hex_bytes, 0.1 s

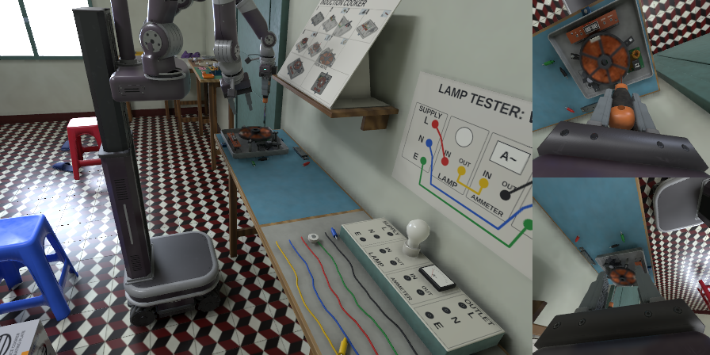R -71 334 1105, 18 90 40, -96 25 -12, 48. L 16 362 1465, 0 100 1, 23 -1 97, 33. Base. Camera 603, 2 49 87, 100 -5 0

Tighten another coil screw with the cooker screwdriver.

8008008008008008007C785381F7FE80080055FC1A800800800
